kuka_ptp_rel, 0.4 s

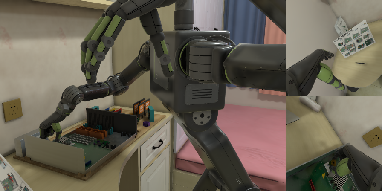R joints 34 45 -50 107 24 -73 58, 499 -225 86, -1 2 -100, 99 -13 -1, 8, tips 15 31 124, 17 64 125, 6 44 63, -10 42 56, -22 42 51. L joints 89 104 -41 120 104 -95 21, 285 429 473, 0 -2 -100, -100 0 0, 96, tips 15 12 123, 21 -106 124, 4 -106 125, -13 -107 122, -28 -104 102. Torso joints 459. Base. Camera 356 795 531, -23 -94 -25, -97 24 -1

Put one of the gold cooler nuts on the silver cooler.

R: PTP_REL {A1 -0.27, A2 -0.33, A3 -0.13, A4 -0.81, A5 -0.41, A6 0.70, A7 -0.08}
R: GRIP(0.0)
